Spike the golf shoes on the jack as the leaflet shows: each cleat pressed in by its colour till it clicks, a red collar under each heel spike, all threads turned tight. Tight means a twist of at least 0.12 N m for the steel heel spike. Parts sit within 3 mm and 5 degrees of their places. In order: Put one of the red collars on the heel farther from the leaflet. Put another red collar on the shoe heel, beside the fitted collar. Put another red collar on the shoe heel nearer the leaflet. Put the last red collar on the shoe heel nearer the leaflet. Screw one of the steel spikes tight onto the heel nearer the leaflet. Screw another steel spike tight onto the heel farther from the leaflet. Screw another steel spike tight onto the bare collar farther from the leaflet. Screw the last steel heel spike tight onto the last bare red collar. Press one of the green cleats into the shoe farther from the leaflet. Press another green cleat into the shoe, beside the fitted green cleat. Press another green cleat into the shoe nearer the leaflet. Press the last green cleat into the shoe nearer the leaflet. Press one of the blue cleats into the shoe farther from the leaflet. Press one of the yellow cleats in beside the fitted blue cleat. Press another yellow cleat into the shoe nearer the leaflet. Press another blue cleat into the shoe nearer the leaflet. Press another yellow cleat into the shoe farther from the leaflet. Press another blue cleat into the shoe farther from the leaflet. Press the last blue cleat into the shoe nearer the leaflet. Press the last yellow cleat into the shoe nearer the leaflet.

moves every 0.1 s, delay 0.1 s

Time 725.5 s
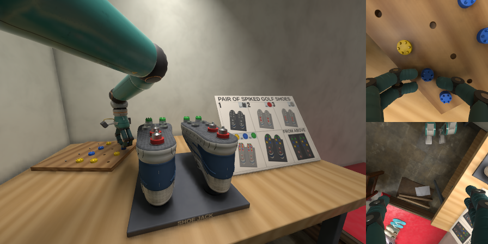C511 R580475257499600500430500572126t500425646i512574647m488574647e607450196 L427554392500600500424500564027t500522630i512478631m488479631e477476340 E546511

L500506500
L500503500
hold
hold
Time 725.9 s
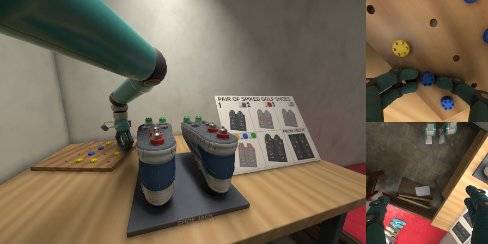C511 R579475257499600500430500572126t500425646i512574647m488574647e607450196 L427557392500600500424500564027t500522630i512478631m488479631e477478340 E546511

Lt500496500i500505500m500505500
Lt500495500
Li500506500m500506500
Lt500497500i500506500m500506500
Lt500497500i500506500m500506500
